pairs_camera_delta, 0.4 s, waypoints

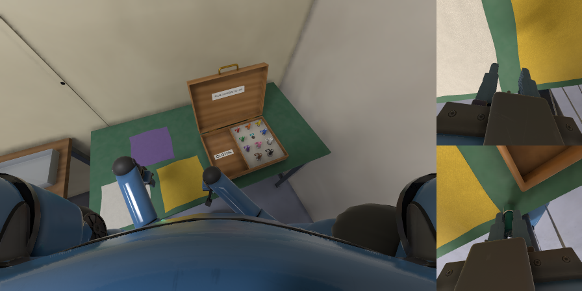R -24 229 818, 0 49 87, 100 0 0, 14. L -336 186 765, 1 50 87, 100 0 -1, 35. Base. Head 0 60. Camera 874, 0 -50 -87

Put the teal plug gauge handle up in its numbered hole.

R: position x=+5 y=-35 z=-49 rotation rx=-0.5 ry=+0.0 rz=+0.0 grip=-14 | L: position x=+0 y=+0 z=+0 | base forward=+0 left=+0 turn_left=+0.0
